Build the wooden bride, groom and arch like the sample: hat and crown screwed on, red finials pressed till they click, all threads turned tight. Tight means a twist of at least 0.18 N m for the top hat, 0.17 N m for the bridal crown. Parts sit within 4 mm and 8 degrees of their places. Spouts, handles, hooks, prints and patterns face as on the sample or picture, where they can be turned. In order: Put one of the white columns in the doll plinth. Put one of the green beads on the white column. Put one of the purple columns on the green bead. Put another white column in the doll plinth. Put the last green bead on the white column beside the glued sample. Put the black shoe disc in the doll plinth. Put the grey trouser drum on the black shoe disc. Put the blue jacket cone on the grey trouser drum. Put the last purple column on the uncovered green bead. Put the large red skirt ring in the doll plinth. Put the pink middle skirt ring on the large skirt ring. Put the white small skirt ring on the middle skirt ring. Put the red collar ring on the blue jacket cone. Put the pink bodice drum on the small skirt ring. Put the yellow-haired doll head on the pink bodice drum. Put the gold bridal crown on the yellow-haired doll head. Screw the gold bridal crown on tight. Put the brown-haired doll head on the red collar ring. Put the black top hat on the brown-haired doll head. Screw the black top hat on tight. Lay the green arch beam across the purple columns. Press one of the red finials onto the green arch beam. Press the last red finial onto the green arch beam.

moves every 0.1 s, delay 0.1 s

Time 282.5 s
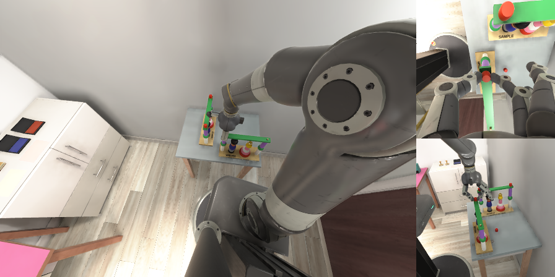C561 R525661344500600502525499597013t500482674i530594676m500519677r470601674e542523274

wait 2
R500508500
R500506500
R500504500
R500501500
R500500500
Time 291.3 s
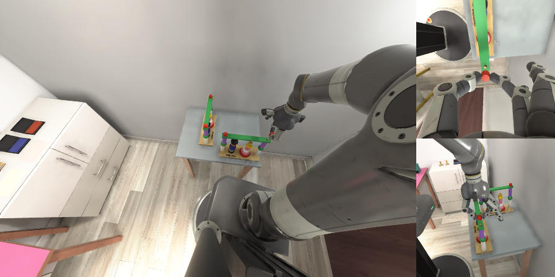C561 R582648337500600500526500597016t500479675i530595676m500518678r470595676e553521263

R500513499501500500500m500487495
R500517499t500508497
R500517499501500501500m500488495
R500514500t500507498
R500511500m500489496
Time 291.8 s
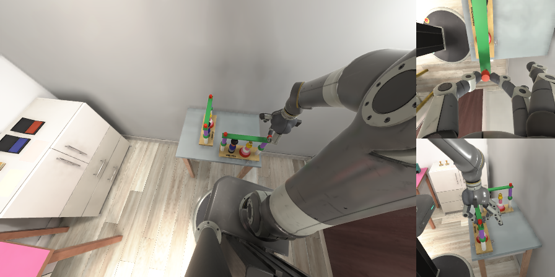C561 R582656337499600501525499597016t500479675i530595676m500518678r470595676e553522267

R499508500
R499506500
R500503500
hold
hold
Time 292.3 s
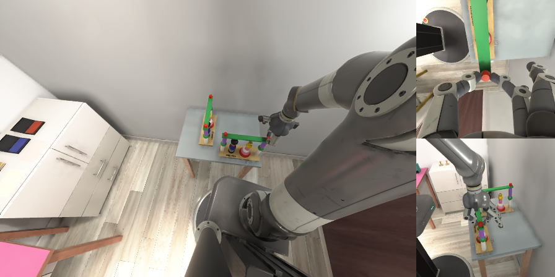C561 R582659337499600501526499597016t500479675i530595676m500518678r470595676e554522270

R500501500t500510496i500502499m500485494r500502499
R500502500t500519492i500505498m500472487r500506498
R500504500t500529486i500504498m500458476r500505498
R500506500t500529486i500501500m500458475r500501500
R500508500i500498501r500497501
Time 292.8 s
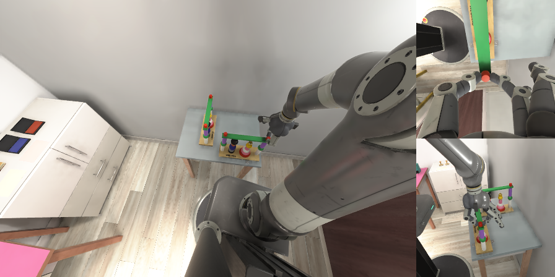C561 R582660337499600502525499597014t500480675i530599675m500518677r470599674e554523271

R500510500i500497501m500458476r500496502
R500510500i500497501
R500510500
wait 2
R500508500
R500506500
R500504500
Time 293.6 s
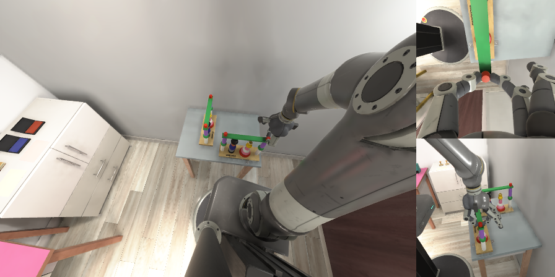C561 R582661337499600502525498597014t500480674i530595676m500517676r470595676e554523271

R500502500
R500500500
R500499500
R500499500
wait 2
Rt500515494m500477490
R500500500t500501500m500499500
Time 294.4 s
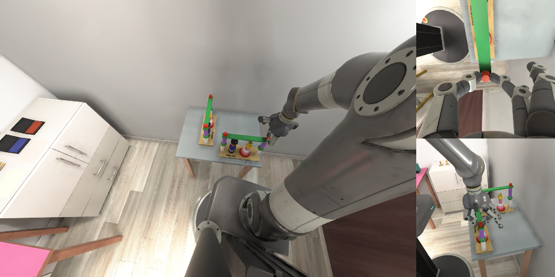C561 R582660337499600502525499597015t500479675i530595676m500518677r470595676e554523270

Rt500499500m500501500
Rt500497500m500502500
Rt500497500m500503500
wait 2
R500494500t500496500i500511494m500504500r500511494
R500485501t500487500i500519489m500513500r500517491
R499472505500502500500t500479501i500520488m500521501r500519489
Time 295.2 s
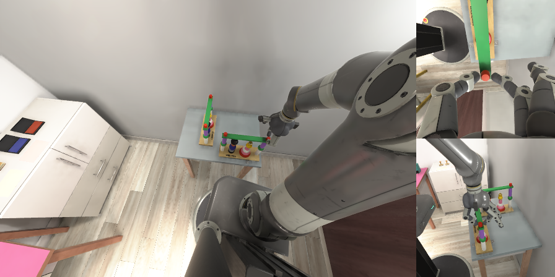C561 R581658337499600501525499597026t500474675i530600674m500523677r470600674e554522269

R496465510500505500500t500473501i500518488m500527501r500516489
R492469519499511500500t500476500i500511492m500523500r500511492
R488477528499515500500i500508493r500510492
R487482533499517500500i500505496
R487483533499517500500m500503500
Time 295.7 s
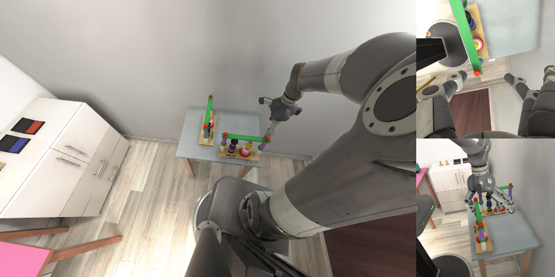C561 R577643347500600501543499590085t500445676i530622659m500553678r470622660e552521265

R488484531499517500500r500502498
R488487530500516500500
R490499525500513500500
R492510518500510500500
R496514511500506500500
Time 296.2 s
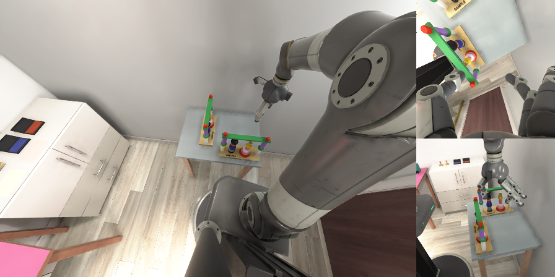C561 R571638363500600499568500574089t500443676i530625657m500555678r470625657e551524276

R499512504
hold
R500501499
R500500500
hold
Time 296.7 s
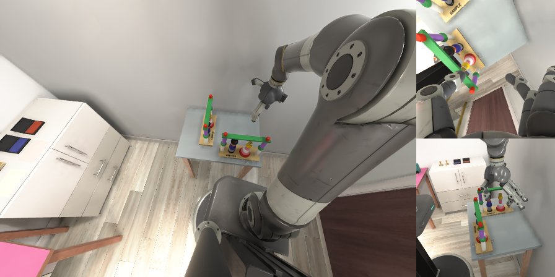C561 R570642365500600499570500571089t500443676i530625657m500555678r470625657e551525281

hold
hold
hold
hold
hold
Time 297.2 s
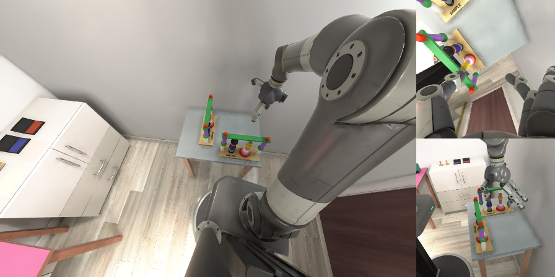C561 R570642365500600499570500571089t500443676i530625657m500555678r470625657e551525281

hold
hold
hold
hold
hold
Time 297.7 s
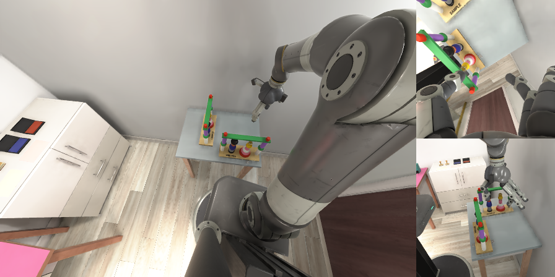C561 R570642365500600499570500571089t500443676i530625657m500555678r470625657e551525281

done
